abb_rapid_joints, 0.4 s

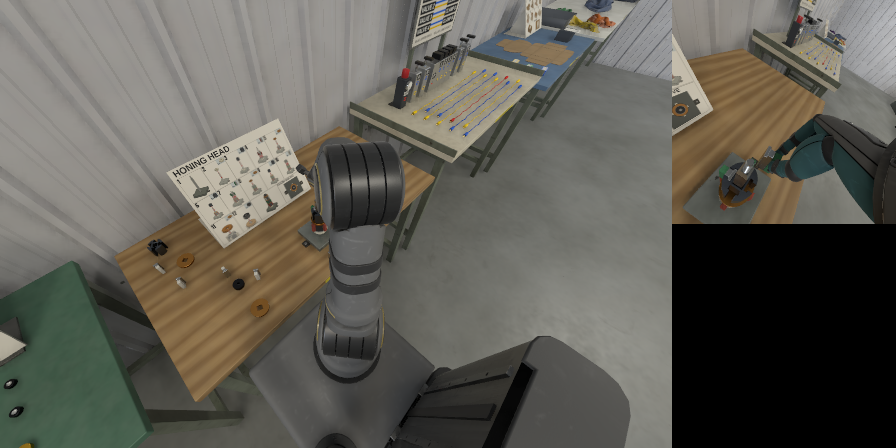R joints 52 9 16 126 -51 23 104, 384 -270 187, 29 13 -95, 0 -99 -13, 1, tips 13 29 105, 14 47 106, 6 38 53. Torso joints 577. Base. Camera -9 105 762, 42 -43 -79, -72 -70 0
MoveAbsJ [51.9,9.4,16.3,125.9,-51.3,22.8,104.3], vmax, fine, tool0;
g_MoveTo 0.9;
Set_thumb [12.6,28.9,105.1];
Set_index [13.9,46.8,106.3];
Set_middle [5.6,38.1,53.5];
Set_torso [577.1];
Set_base [0.0,0.0,0.0];

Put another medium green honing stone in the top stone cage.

MoveAbsJ [48.5,8.4,15.9,130.6,-56.6,22.4,113.0], vmax, fine, tool0;
g_MoveTo 0.1;
Set_thumb [14.6,37.9,102.1];
Set_index [15.4,36.8,102.9];
Set_middle [5.5,38.1,53.4];
Set_base [-0.2,0.1,0.0];
